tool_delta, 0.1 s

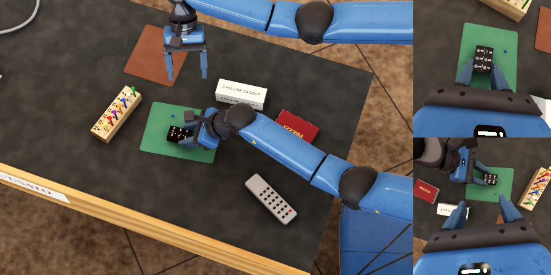R -112 1460 842, 2 87 -49, -100 -1 -5, 73. L -121 1602 734, -62 76 17, 25 0 97, 40. Base. Camera 1631, -4 91 41, 100 4 0

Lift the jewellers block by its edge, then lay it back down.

R500500500500500500521 L497501503500501500520 B500500500
